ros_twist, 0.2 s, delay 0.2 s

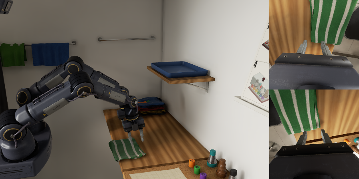R 633 -82 96, 17 -5 -98, 99 0 17, 50. L 630 95 95, 16 -7 -98, -99 0 -16, 49. Base. Camera 356 -1278 729, 21 94 -27, 98 -22 -1

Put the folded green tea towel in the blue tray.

right_twist: {linear: {x: 0.000, y: 0.000, z: 0.000}, angular: {x: 0.00, y: 0.00, z: 0.00}}
right_gripper: {position: 0.050}
left_twist: {linear: {x: 0.000, y: 0.000, z: 0.000}, angular: {x: 0.00, y: 0.00, z: 0.00}}
left_gripper: {position: 0.049}
cmd_vel: {linear: {x: 0.000, y: 0.000}, angular: {z: 0.00}}
